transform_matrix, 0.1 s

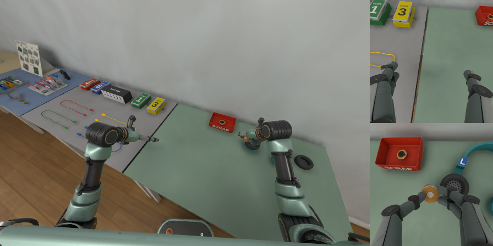R 545 -313 903, 49 -1 -87, -21 -97 -10, 22, tips 0 -20 144, 12 19 146, -12 20 146. L 501 231 951, 58 -21 -78, -35 -94 0, 126, tips 0 75 145, 12 -74 147, -12 -74 147. Base. Camera 131 3 1461, 67 3 -74, 5 -100 0
right matrix: 0.849 -0.208 0.485 0.545 -0.232 -0.973 -0.010 -0.313 0.474 -0.104 -0.874 0.903; gripper: 0.022; thumb: 0.000 -0.020 0.144; index: 0.012 0.019 0.146; middle: -0.012 0.020 0.146
left matrix: 0.734 -0.348 0.583 0.501 -0.275 -0.937 -0.214 0.231 0.621 -0.003 -0.784 0.951; gripper: 0.126; thumb: 0.000 0.075 0.145; index: 0.012 -0.074 0.147; middle: -0.012 -0.074 0.147
base: 0.000 0.000 0.000

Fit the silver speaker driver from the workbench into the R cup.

right matrix: 0.892 -0.219 0.397 0.523 -0.245 -0.969 0.017 -0.363 0.381 -0.113 -0.918 0.901; gripper: 0.008; thumb: 0.000 0.012 0.127; index: 0.012 -0.004 0.137; middle: -0.012 -0.003 0.137
left matrix: 0.735 -0.347 0.583 0.502 -0.275 -0.938 -0.213 0.232 0.620 -0.004 -0.784 0.951
